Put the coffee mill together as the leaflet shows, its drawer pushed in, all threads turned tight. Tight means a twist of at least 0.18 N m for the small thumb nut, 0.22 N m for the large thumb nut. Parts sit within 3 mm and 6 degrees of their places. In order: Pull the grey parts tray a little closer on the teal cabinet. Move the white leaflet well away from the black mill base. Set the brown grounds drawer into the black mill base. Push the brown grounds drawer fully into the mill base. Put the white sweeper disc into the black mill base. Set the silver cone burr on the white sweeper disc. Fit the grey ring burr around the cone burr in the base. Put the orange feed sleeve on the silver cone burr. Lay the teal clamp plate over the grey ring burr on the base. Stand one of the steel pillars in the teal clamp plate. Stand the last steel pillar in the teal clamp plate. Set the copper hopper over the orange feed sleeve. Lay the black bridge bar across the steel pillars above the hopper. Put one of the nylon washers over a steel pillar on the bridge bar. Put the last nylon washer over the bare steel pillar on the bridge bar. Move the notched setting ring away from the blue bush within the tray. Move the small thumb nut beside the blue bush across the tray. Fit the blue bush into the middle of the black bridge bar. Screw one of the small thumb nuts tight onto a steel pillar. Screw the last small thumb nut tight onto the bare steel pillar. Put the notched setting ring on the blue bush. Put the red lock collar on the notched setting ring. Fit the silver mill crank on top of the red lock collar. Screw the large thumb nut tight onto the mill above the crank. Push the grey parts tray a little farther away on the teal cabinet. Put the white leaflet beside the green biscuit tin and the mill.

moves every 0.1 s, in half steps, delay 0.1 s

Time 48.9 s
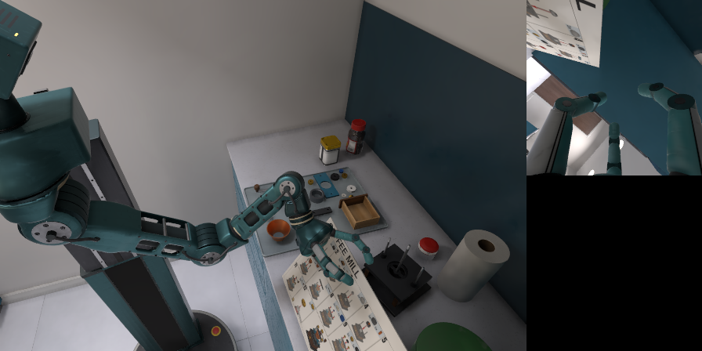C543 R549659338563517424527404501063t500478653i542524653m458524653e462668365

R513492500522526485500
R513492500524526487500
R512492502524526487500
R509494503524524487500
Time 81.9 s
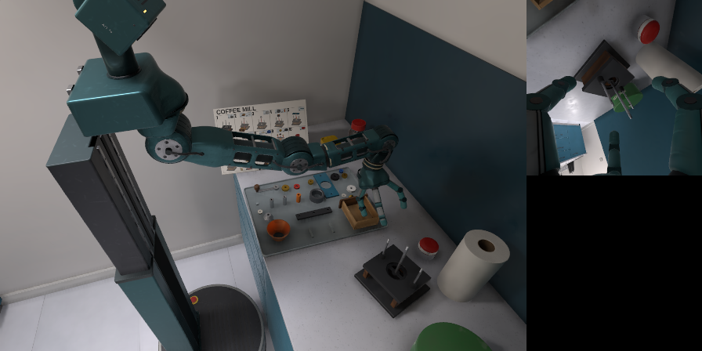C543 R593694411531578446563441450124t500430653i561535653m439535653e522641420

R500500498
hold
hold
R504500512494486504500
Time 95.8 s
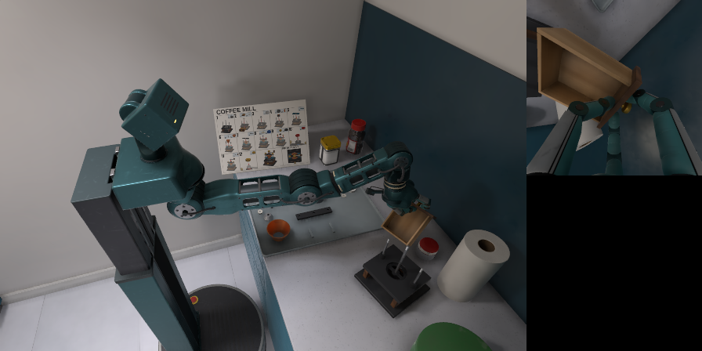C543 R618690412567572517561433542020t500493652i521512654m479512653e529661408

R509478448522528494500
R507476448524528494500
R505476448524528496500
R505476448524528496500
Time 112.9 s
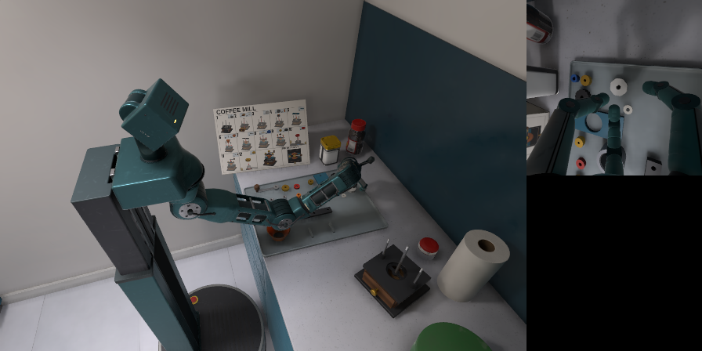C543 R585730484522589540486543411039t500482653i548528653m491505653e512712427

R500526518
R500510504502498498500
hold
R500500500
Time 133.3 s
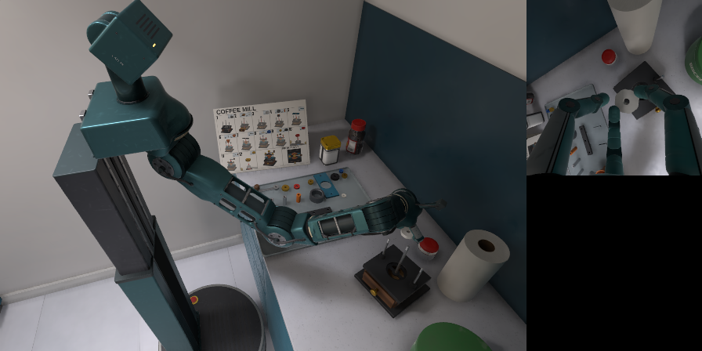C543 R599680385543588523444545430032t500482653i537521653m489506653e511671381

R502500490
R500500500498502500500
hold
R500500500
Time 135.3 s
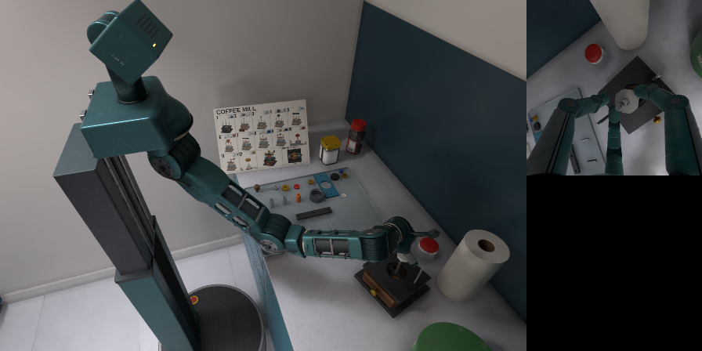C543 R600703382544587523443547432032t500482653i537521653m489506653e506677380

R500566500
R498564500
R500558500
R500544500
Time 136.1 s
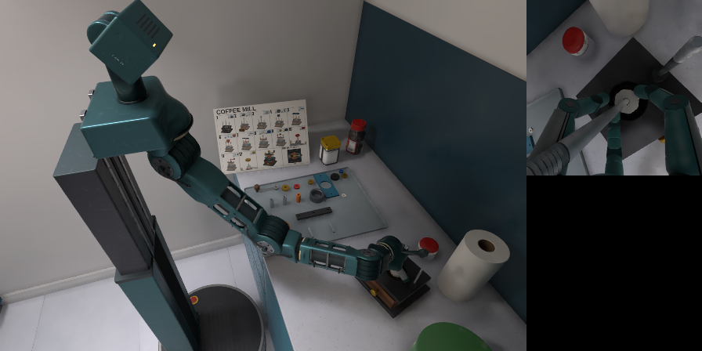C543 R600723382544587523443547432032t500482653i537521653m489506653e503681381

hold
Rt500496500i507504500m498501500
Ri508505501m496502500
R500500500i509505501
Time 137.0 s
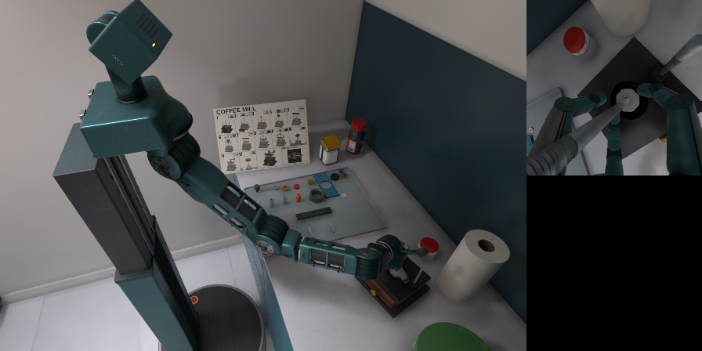C543 R600722382544587523443547432040t500478653i542524653m487508654e503681381

Rm501499500
Ri508505500m499500499
hold
hold
R500494500
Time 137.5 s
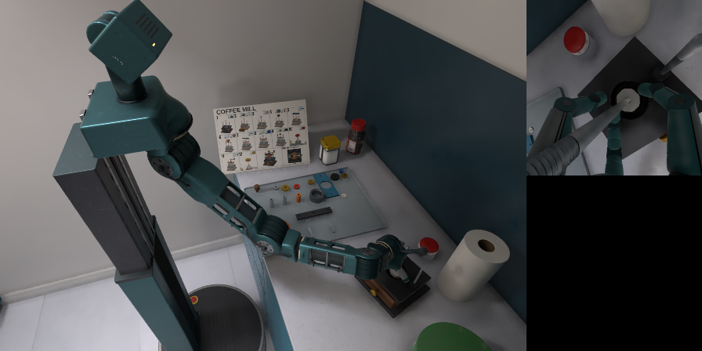C543 R600722382544587523443547432039t500478653i543525653m488507653e503681381

R498484502
R498462504
R500438502i498499500m499501500
R500418502i496498500
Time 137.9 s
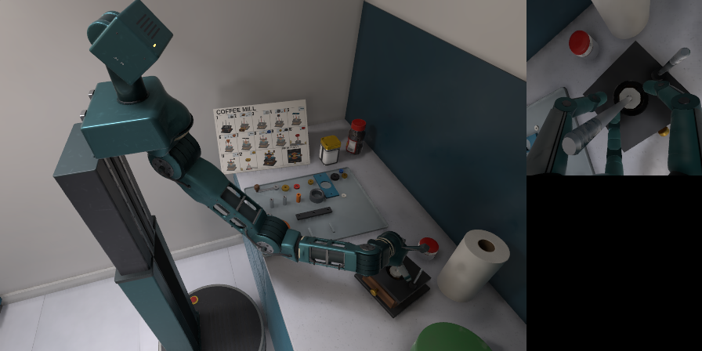C543 R600716383544587523443547432045t500478653i550529653m488507653e503681382

R500408500
R500404500i497498499
R500406500m499500499
R500422500
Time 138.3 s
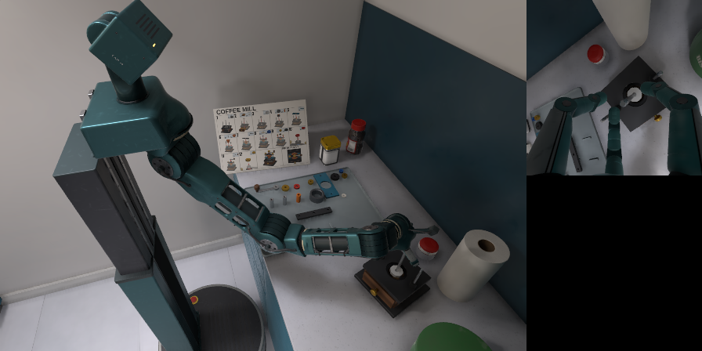C543 R600696383544587523443547432043t500478653i545526653m487508653e506678380

R500444500
R500470500
hold
hold
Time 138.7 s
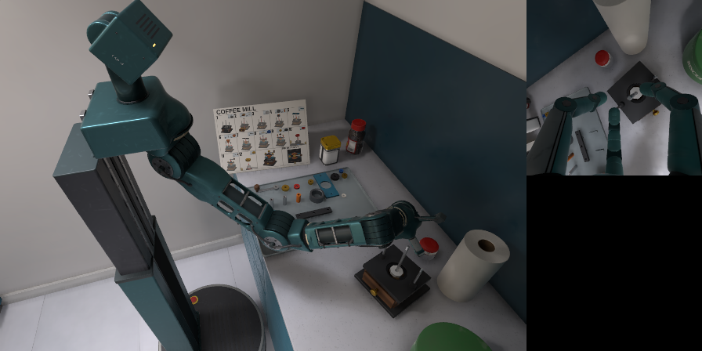C543 R599686383544587523443547432042t500478653i545526652m486508652e509673379

hold
R496496504494492494500t500491500i482490500m487507500
R490492508488486488500
R484494512482482484500
R480496512480478480500
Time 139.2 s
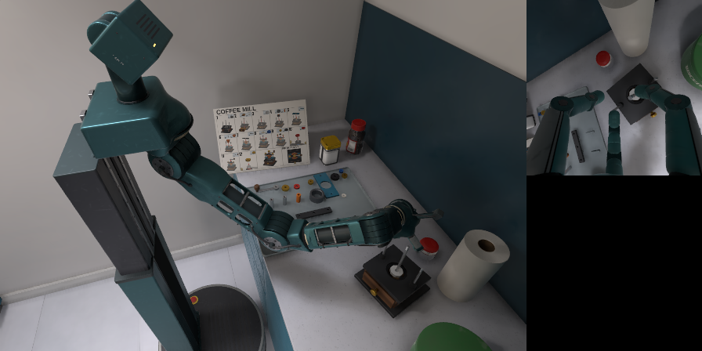C543 R599685383547586521449546427044t500472653i533519653m479512652e508674380

R480498514480476480500
R480500514480476480500
R480500516480476480500
R480504516480476480500
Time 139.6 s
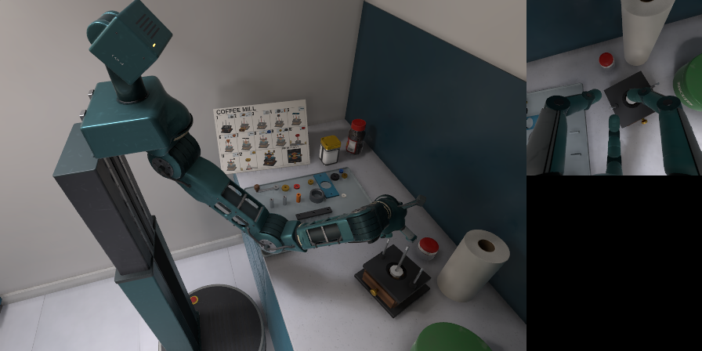C543 R595685386556581517469539413045t500469653i527516653m474515652e504680381

R478506516480476480500
R478508518480478480500
R478510518480478480500
R478510518480476482500
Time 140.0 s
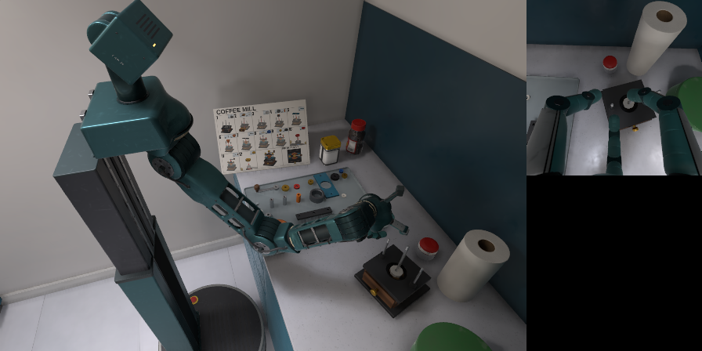C543 R590686390566574515491528404045t500469653i527516653m474515652e500685384

R478512518480476482500
R478514520480476480500
R478516520480476480500
R478514520480476480500
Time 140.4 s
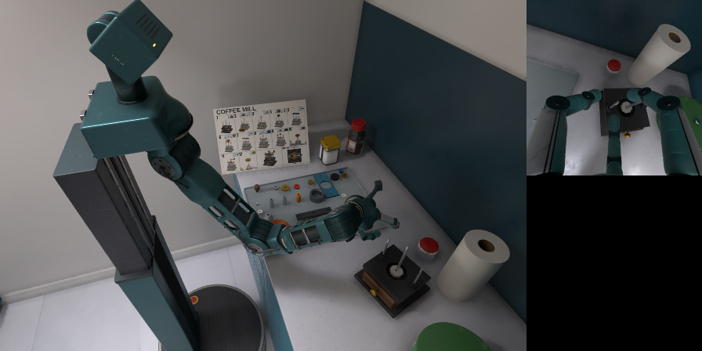C543 R586688394573566516511512401045t500469653i527516653m474515652e495690386

R478516520480476480500
R476518520480476482500
R476518520480476482500
R478518520480476480500
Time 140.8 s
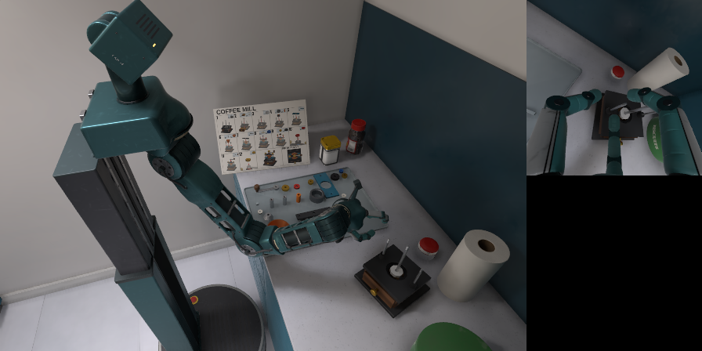C543 R581691399579558521529494405045t500469653i527516653m474515652e489695388

R478520520480476480500
R476518520480476480500
R476518520480476480500
R476520520480476482500
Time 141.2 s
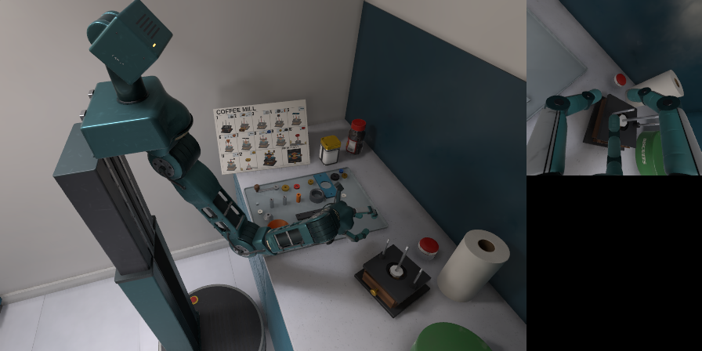C543 R576695403583549527544474414045t500469653i527516653m474515652e484699391

R478520520480476482500
R478518520480476480500
R476520520480476480500
R476520520480476480500
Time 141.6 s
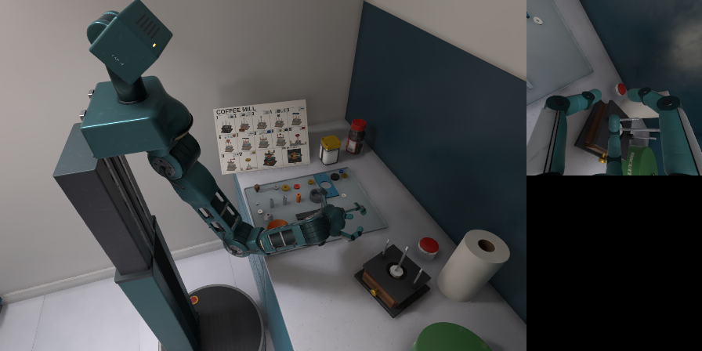C543 R571699408584541535553454429045t500469653i527516653m474515652e479702393

R476520520480476482500
R476518520480476482500
R476518520480476480500
R476520520480476480500
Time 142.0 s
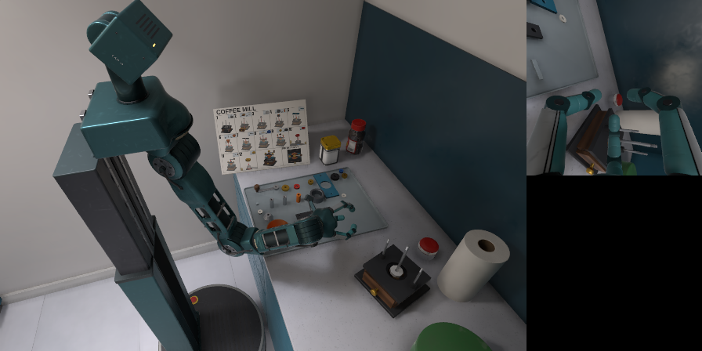C543 R566703413582535545556436447045t500469653i527516653m474515652e474704395

R478518520480476482500
R476518520480476482500
R476516518480474482500
R476516518480474482500
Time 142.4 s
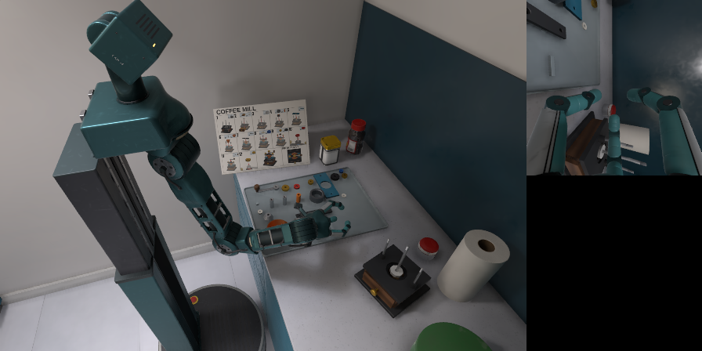C543 R561707418578531555554422468045t500469653i527516653m474515652e469706397

R476516518480474482500
R474516518480476482500
R474514518480476484500
R476512516482476486500
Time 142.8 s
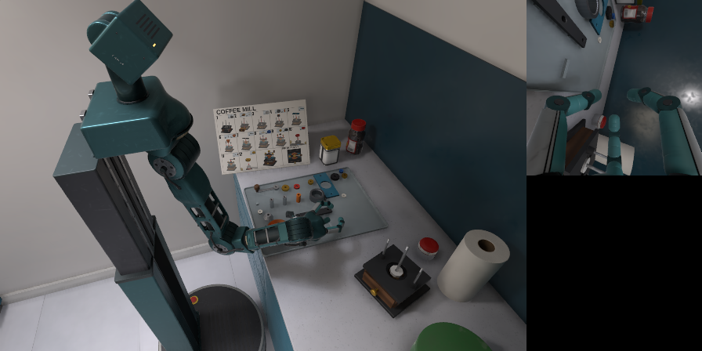C543 R555711422570530564546412491045t500469653i527516653m474515652e466707399

R486508510488484490500
hold
hold
hold
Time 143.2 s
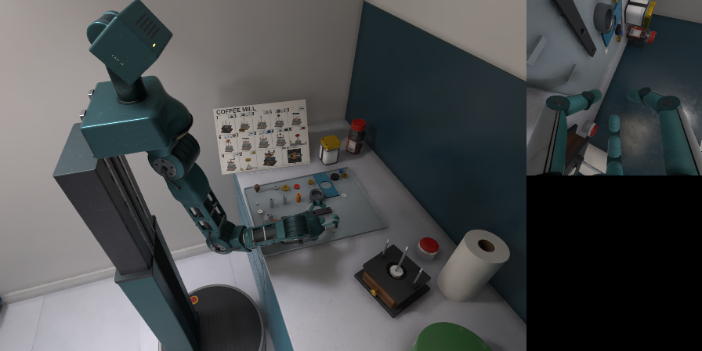C543 R551713424565532570540408505045t500469653i527516653m474515652e464707400

R488504508492490494500
R478508514482478488500
R474510516478474484500
R474510518478474484500
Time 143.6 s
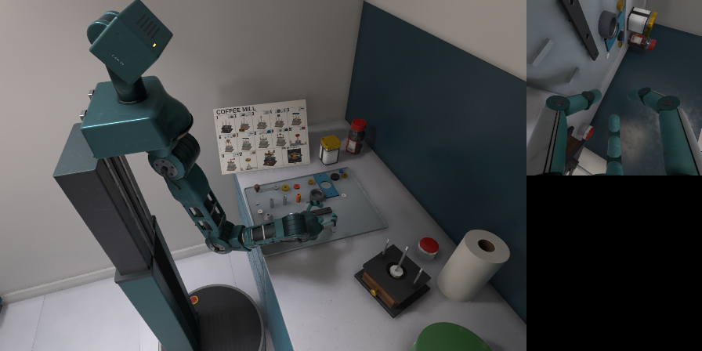C543 R549714426560534572535407514045t500469653i527516653m474515652e463708400

R474510518480474486500
R474510516480472486500
R472508516478472486500
R472506516478474486500
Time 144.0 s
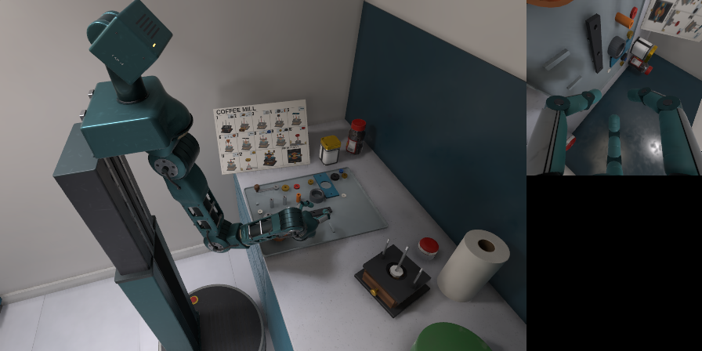C543 R543716430549539578519408534045t500469653i527516653m474515652e461708402

R474506516478474486500
R474506514478474486500
R472506516480472486500
R472506516480472488500
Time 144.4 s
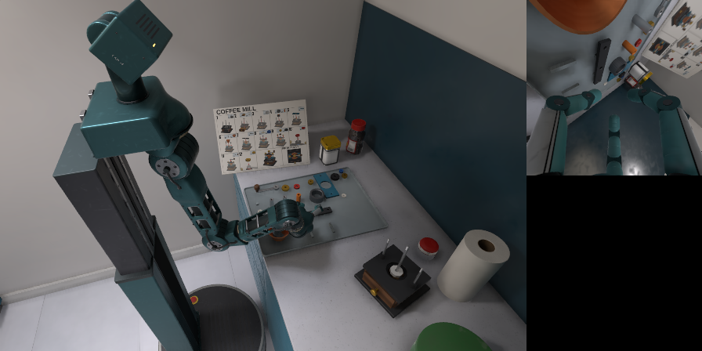C543 R537717433538548579501415552045t500469653i527516653m474515652e459709403

R474504516478474488500
R474504514478474486500
R472504514478472486500
R472504514478472488500
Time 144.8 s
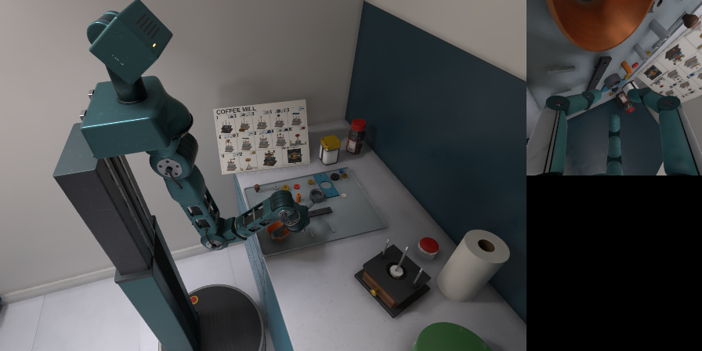C543 R531719437527558577481425563045t500469653i527516653m474515652e457709405

R472504516478474490500
R472502514478474490500
R472502514478472488500
R472502514478472488500
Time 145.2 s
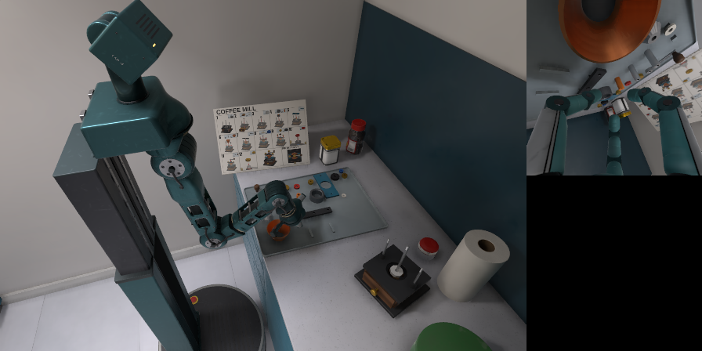C543 R524720440517569570462439569045t500469653i527516653m474515652e455709406

R472504514478472490500
R474504514478474490500
R474502514476474490500
R472502514476472490500
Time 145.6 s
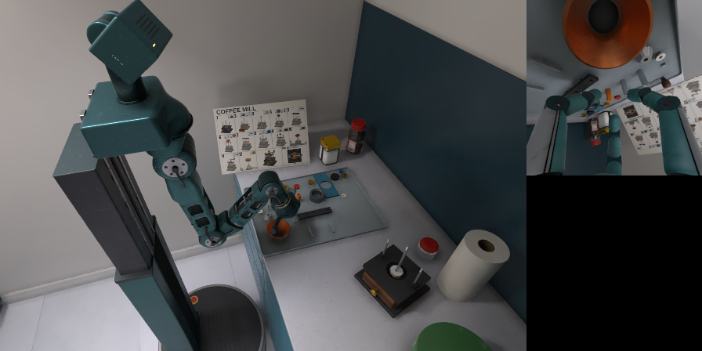C543 R518721443509579560443455568045t500469653i527516653m474515652e454710408

R472504512476472492500
R474504512476474492500
R474504512476474492500
R474506512476474494500
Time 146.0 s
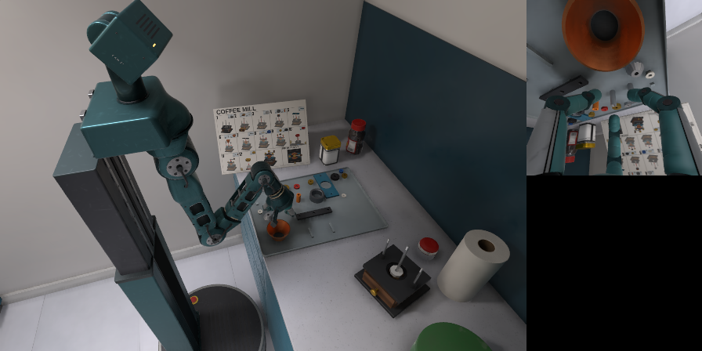C543 R512722445504589545427472562045t500469653i527516653m474515652e452710409

R474508512476474494500
R474508510476474494500
R474512510474474496500
R476516508474474496500
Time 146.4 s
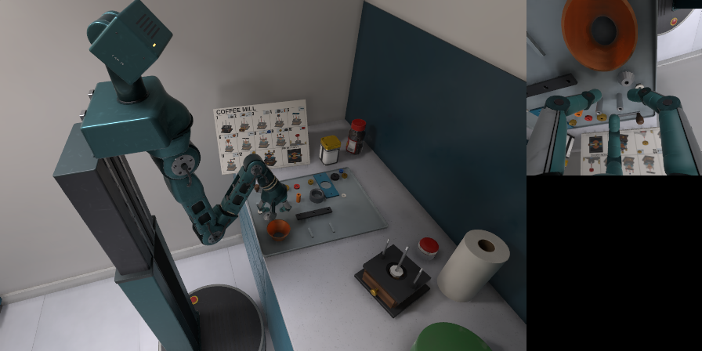C543 R506724447501596528415486550045t500469653i527516653m474515652e451710410

R478522508474474496500
R480530508474476496500
R486534506478482498500
R492534506484486498500
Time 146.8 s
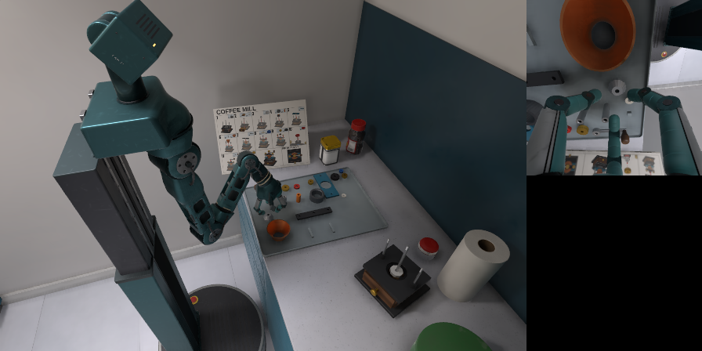C543 R501729448500600508406497534045t500469653i527516653m474515652e448710411

R498524504492492498500
R500510502498498500500
hold
R500500500500500500500
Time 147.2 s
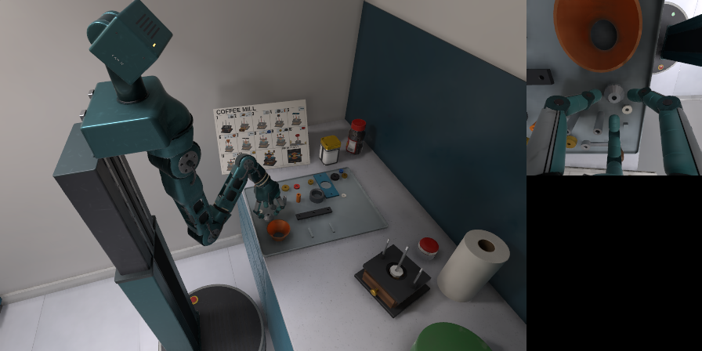C543 R500734449501600500404501528045t500469653i527516653m474515652e447710410

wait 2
R500504498
R502510496500500502500
R502522498
R500530500
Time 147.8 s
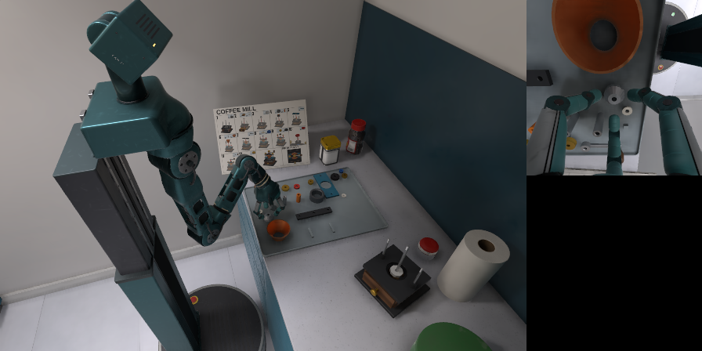C543 R500735449500600500404500528045t500469653i527516653m474515652e447710410

R498532500
R500526500
R500516500
hold
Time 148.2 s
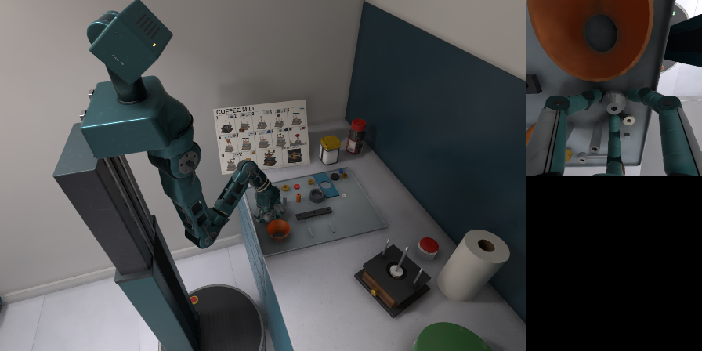C543 R500741449500600500404500528045t500469653i527516653m474515652e445710407

hold
Rt500505500i496498500m504498500
hold
Rt500505500
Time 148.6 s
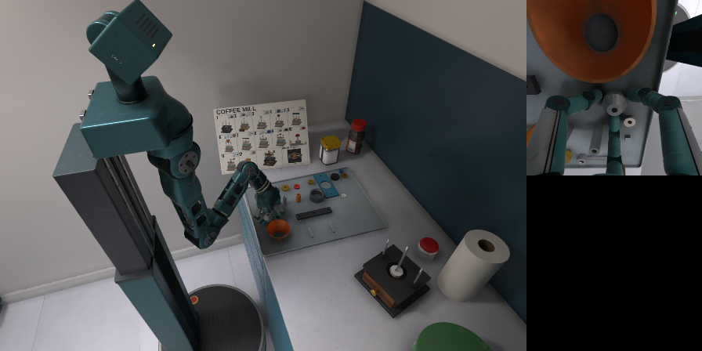C543 R500742449500600500404500528041t500471653i526515652m475514652e445710407

Rt500505500i496498500m501499500
Rt500505500i496498500m499500500
Rt500501500i499500500m501500500
Rt500506497i493496497m509495497
Rt500512495i485492493m517490493
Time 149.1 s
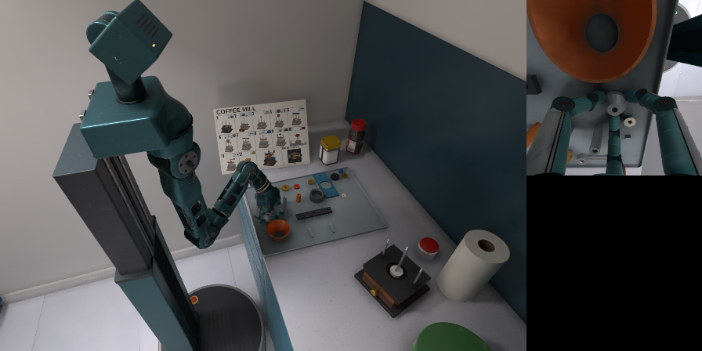C543 R500741449500600500404500528036t500475653i523513653m476514652e445710407

Rt500516492i480488489m521488489
Ri480489490
Rt500515493m519489490
hold
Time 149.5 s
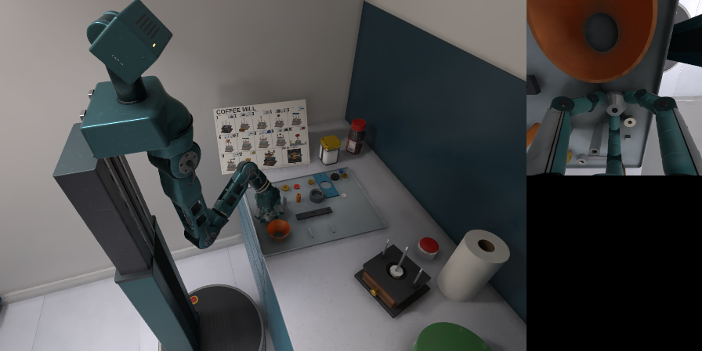C543 R500742449500600500404500528032t500477652i522512651m478513652e445710407

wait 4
R500494500
R500478500
R500454500
R500432500
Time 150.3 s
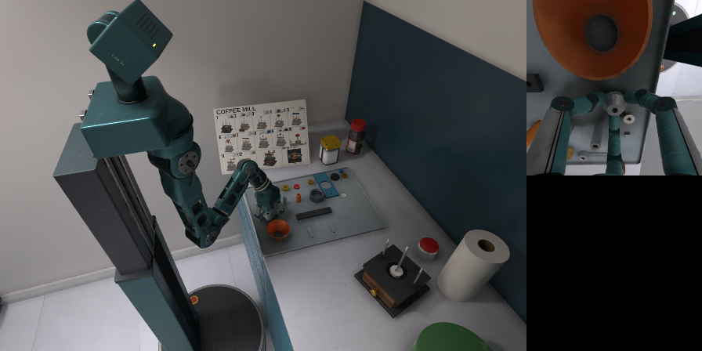C543 R500739449500600500404500528032t500477652i522512652m478513652e445710408

R514424490
R540428473500500500500
R561438457
R573448449500502498500
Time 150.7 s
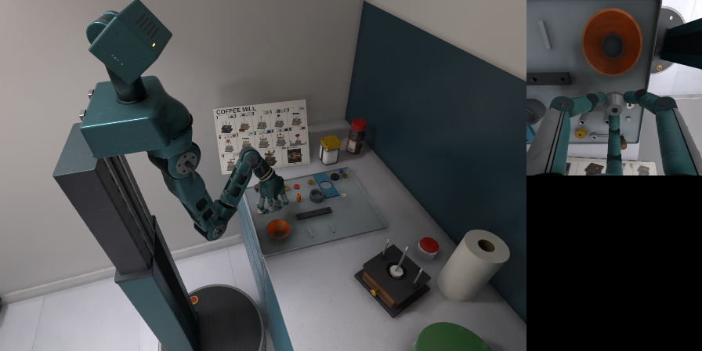C543 R506723445500600500404500528032t500477652i522512652m478513652e452709414

R579456445
R581458445
R581460445500502498500
R581462443
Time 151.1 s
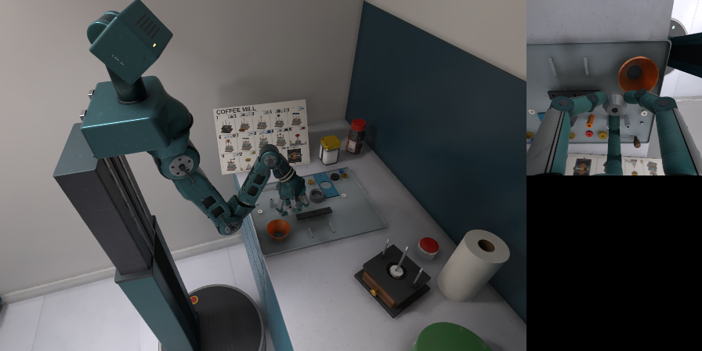C543 R523713433501600501404500529032t500477652i522512652m478513652e466706418

R581462443498502500500
R581462443498502500500
R579462445500502498500
R579462445500502498500
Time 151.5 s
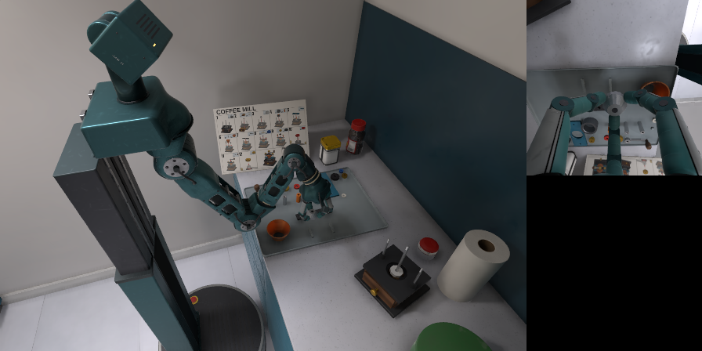C543 R541705420500600500405500531032t500477652i522512652m478513652e482700416

R581460443500504498500
R581462443
R581462443
R581462443498502500500
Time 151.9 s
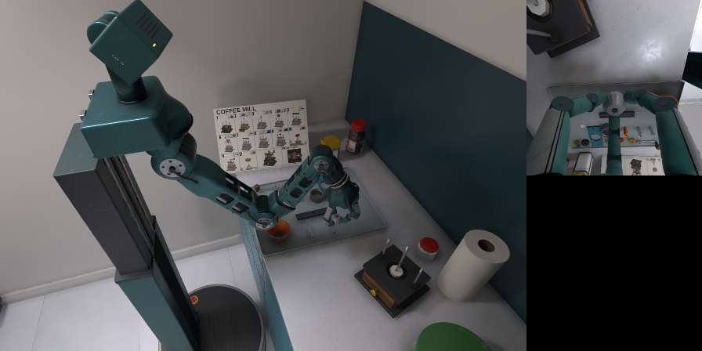C543 R559697408500600501405500532032t500477652i522512652m478513652e497691410

R581462443
R581464445500502498500
R581464445
R581464445500502498500
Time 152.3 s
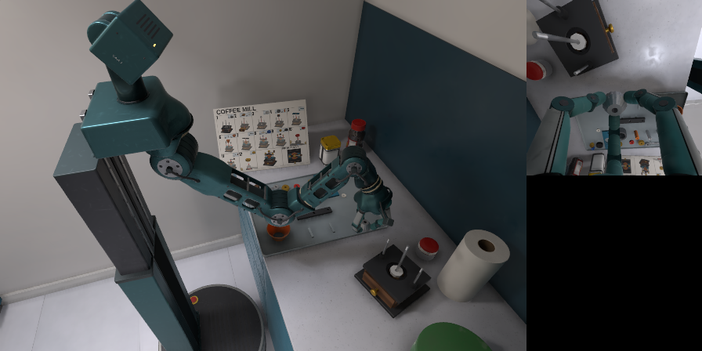C543 R577689395499600500406499534032t500477652i522512652m478513652e510678403

R581466443500504498500
R583470443
R575476449500502498500
R559486459
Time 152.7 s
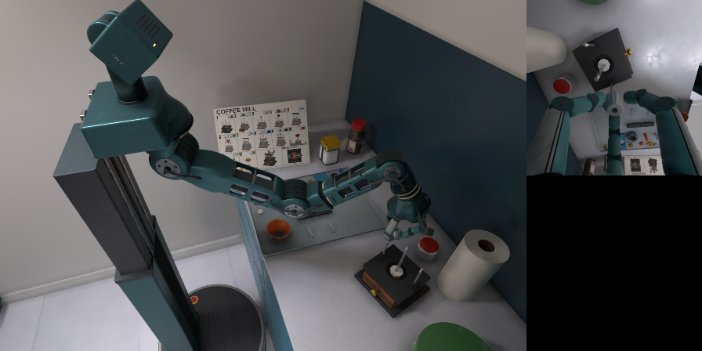C543 R595683382499600501407499536032t500477652i522512652m478513652e521660396

R538494473498502498500
R518498492
hold
R500500502
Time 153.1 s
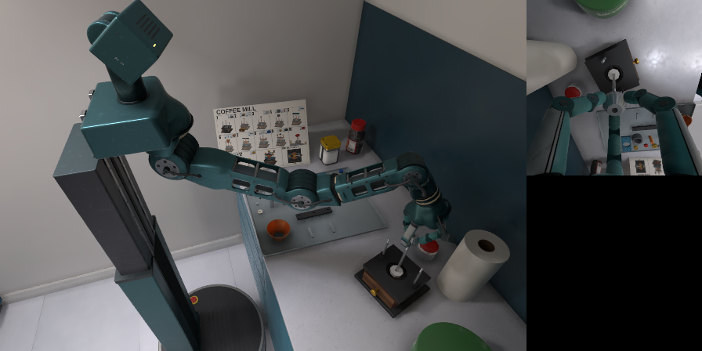C543 R602682377499600500407499537032t500477652i522512652m478513652e525648393

hold
hold
R500514502
R502526504
